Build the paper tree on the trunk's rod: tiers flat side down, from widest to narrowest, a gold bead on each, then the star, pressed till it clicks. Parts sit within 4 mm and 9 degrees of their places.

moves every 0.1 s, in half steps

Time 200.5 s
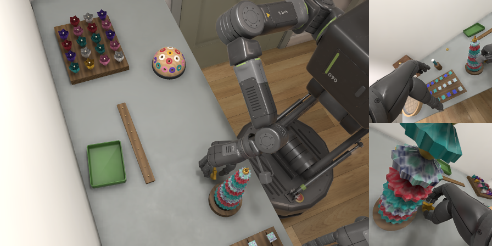C562 R547737336495599491400495503025t515527625i524567625m506567626r490540566l479539559e553660409 L593673279497600508592500539096t515512623i521394624m504394625r487393622l472396602e684667277

Rm500494500
Rt500505500i500495500m500494500
Rt500505500i500495500m500494500
Rt500505500i500495500m500494500
Rt500505500i500495500m500494500
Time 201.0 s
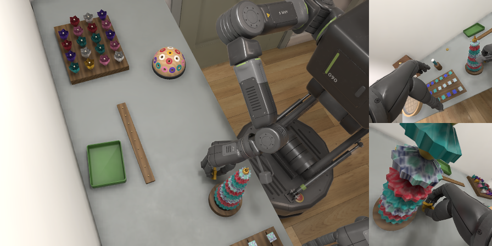C562 R547737336495599491400495503008t515535625i524559625m506558626r490540566l479539559e553660409 L593673279497600508592500539096t515512623i521394624m504394625r487393622l472396602e683667277

Rt500505500i500495500m500494500
Rt500501499i500498500m500498499
Rt500506498i499498499m500498498r500500499
Rt501511496i499497498m499496497r500500497l500501498
Rt501514495i498496498m499495497l501500497
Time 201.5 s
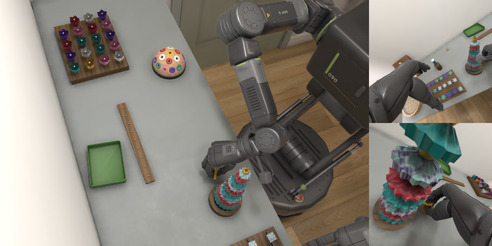C562 R547737336495599491400495503004t515537625i524556625m507555625r490540565l478539559e553660409 L593673279497600508592500539096t515512623i521394624m504394625r487393622l472396602e683667277

Rt501512496i499495498m499494497r500500497l501501497
Rr500500497l501501498
Ri499494498r500500497l501500498
Rr500500497l500500498
hold
Rr500501497l500500498
